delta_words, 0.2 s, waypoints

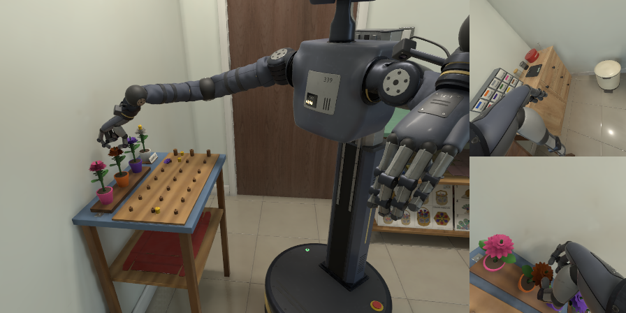R -459 421 999, -4 100 -4, -99 -3 14, 17, tips 17 24 107, 17 68 108, 6 45 64, -10 42 57, -22 41 52. L 224 228 357, 0 100 0, 85 0 53, 96, tips 15 12 123, 21 -106 124, 4 -106 125, -13 -107 122, -28 -104 102. Base. Camera 588, -2 43 90, 100 5 0

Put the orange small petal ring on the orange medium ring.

R up 1 close 15t500503499i501495498m500500500r500500500l501499501 L right 0 B500500500
